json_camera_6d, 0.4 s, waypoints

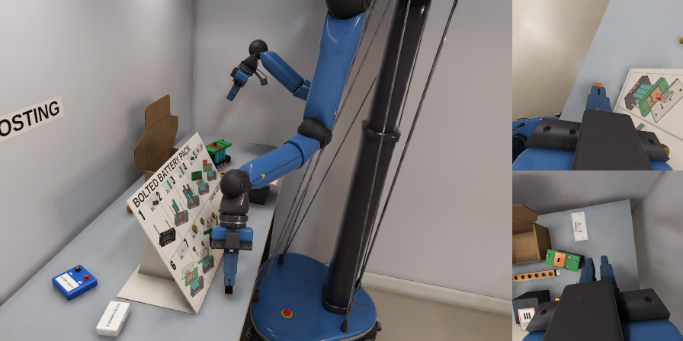R -105 -311 1526, -51 74 44, 15 -42 89, 14. L -63 256 853, -6 100 -6, -99 -7 -8, 2. Base. Camera 652, 10 -89 -44
{"right": {"position": [-0.105, -0.311, 1.526], "rotation": [-0.847, -0.521, -0.106, 0.149, -0.423, 0.894], "gripper": 0.014}, "left": {"position": [-0.063, 0.256, 0.853], "rotation": [0.083, -0.060, -0.995, -0.995, -0.066, -0.079], "gripper": 0.002}, "base": [0.000, 0.000, 0.000]}

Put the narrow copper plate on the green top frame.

{"right": {"position": [-0.105, -0.311, 1.526], "rotation": [-0.847, -0.521, -0.106, 0.148, -0.422, 0.894], "gripper": 0.014}, "left": {"position": [-0.087, 0.129, 0.928], "rotation": [-0.081, -0.096, -0.992, -0.992, -0.094, 0.090], "gripper": 0.000}, "base": [0.000, 0.000, 0.000]}
